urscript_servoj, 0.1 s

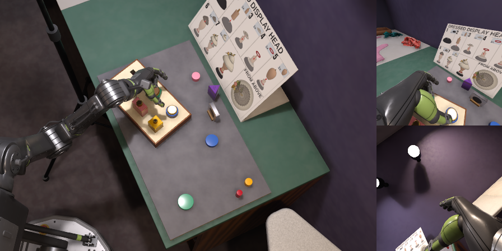R joints 23 21 11 141 -116 64 -108, 403 -117 411, 19 98 -3, 95 -18 28, 96, tips 15 -12 123, 21 106 124, 4 106 125, -13 107 122, -28 104 102. L joints 6 26 38 119 5 -92 72, 400 567 145, 61 -2 -79, 3 -100 4, 55, tips 15 1 125, 15 -94 125, 7 -44 74, -10 -40 66, -22 -40 59. Torso joints 449. Base. Camera 511 -65 1486, -1 36 -93, 99 12 3
servoj([0.3940, 0.3587, 0.1835, 2.4645, -2.0237, 1.1118, -1.8886]) # right
rq_move(0) # right
set_thumb([0.015, -0.012, 0.123]) # right
set_index([0.021, 0.106, 0.124]) # right
set_middle([0.004, 0.106, 0.125]) # right
set_ring([-0.013, 0.107, 0.122]) # right
set_little([-0.028, 0.104, 0.102]) # right
servoj([0.1030, 0.4619, 0.6703, 2.0753, 0.0791, -1.6135, 1.2547]) # left
rq_move(108) # left
set_thumb([0.015, 0.001, 0.125]) # left
set_index([0.015, -0.094, 0.125]) # left
set_middle([0.007, -0.044, 0.074]) # left
set_ring([-0.010, -0.040, 0.066]) # left
set_little([-0.022, -0.040, 0.059]) # left
set_torso([0.449])
set_base([0.000, 0.000, 0.0000])

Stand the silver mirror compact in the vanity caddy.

servoj([0.3932, 0.3586, 0.1839, 2.4641, -2.0224, 1.1111, -1.8901]) # right
servoj([0.2516, 0.4435, 0.4669, 1.9498, -0.1672, -1.6243, 1.4398]) # left
set_thumb([0.015, 0.002, 0.125]) # left
set_middle([0.006, -0.044, 0.073]) # left
set_base([0.000, 0.000, 0.0001])
